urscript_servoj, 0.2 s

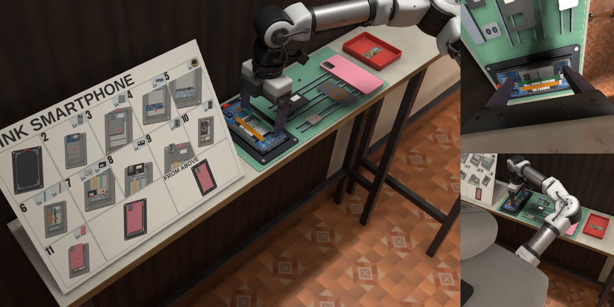R joints 22 110 -90 94 -69 85 -23, 707 254 40, 0 6 -100, -100 -10 -1, 99. Torso joints 556. Base. Camera 95 782 783, 55 -40 -74, -58 -81 1
servoj([0.3816, 1.9228, -1.5646, 1.6483, -1.1995, 1.4904, -0.4031])
rq_move(25)
set_torso([0.556])
set_base([0.000, 0.000, 0.0000])

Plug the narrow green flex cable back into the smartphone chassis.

servoj([0.3781, 1.9132, -1.5740, 1.6544, -1.2099, 1.4768, -0.3977])
rq_move(33)
set_base([0.000, 0.000, 0.0003])
